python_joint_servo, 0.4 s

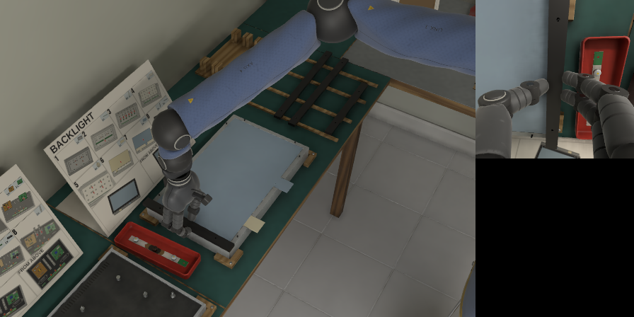R joints 88 2 -115 69 -69 5 69, 837 94 70, -1 -5 -100, 1 100 -5, 18, tips 0 -21 176, 15 19 178, -15 20 177. Torso joints 812. Base. Camera 233 793 1304, 36 -57 -74, -84 -54 0
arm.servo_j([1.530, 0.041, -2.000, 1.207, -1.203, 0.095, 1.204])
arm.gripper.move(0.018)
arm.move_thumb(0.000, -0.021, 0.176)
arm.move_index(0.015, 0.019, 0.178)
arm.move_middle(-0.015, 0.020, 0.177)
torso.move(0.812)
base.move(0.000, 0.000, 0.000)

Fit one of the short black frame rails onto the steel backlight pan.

arm.servo_j([1.524, 0.040, -2.002, 1.202, -1.199, 0.091, 1.201])
arm.gripper.move(0.003)
arm.move_thumb(0.000, 0.004, 0.165)
arm.move_index(0.015, -0.001, 0.169)
arm.move_middle(-0.015, 0.000, 0.169)
